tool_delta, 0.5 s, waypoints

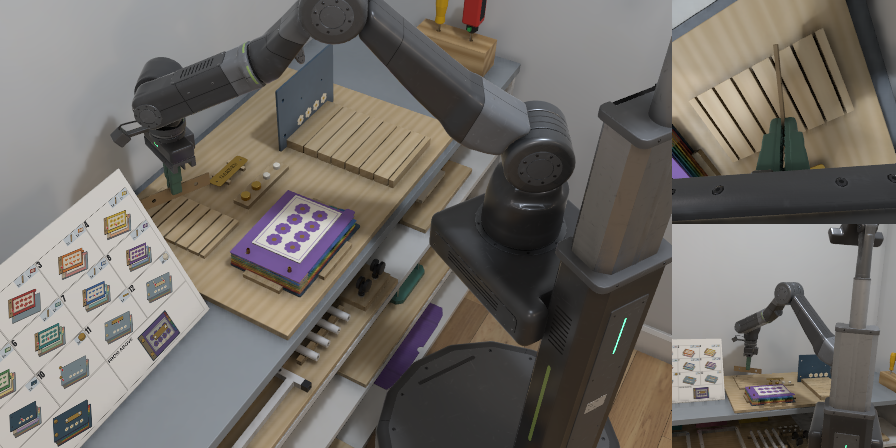R -312 1065 1210, -3 100 -5, -60 2 80, 2. Base. Camera 1961, 0 69 72, 100 1 0

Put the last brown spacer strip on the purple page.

R449393498512508563498 B500500500
